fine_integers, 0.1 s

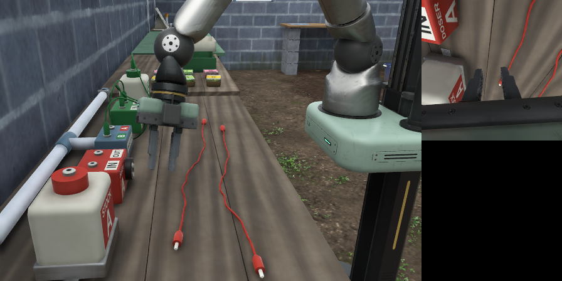R 541 285 98, 13 35 -93, -96 -18 -21, 28. Base. Camera 507 926 397, -9 -93 -37, -100 9 0
54139,28486,9815,-21651,17328,1635,2757,0,0,0

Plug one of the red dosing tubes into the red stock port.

53254,31653,9162,-20235,17720,3034,2757,-1,2,0
